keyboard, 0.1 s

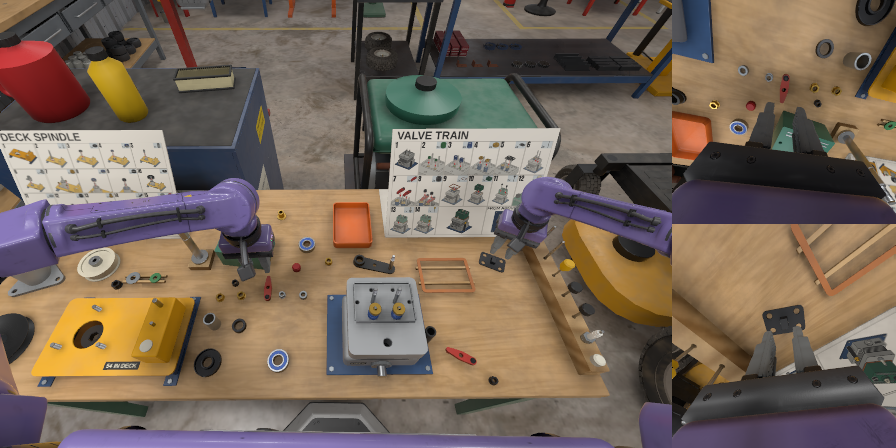R 435 662 407, 0 100 0, -90 0 44, 26. L -174 584 318, 0 100 0, -100 0 -6, 28. Base. Camera 715, 0 80 60, 100 0 0

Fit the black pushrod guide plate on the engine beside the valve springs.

-
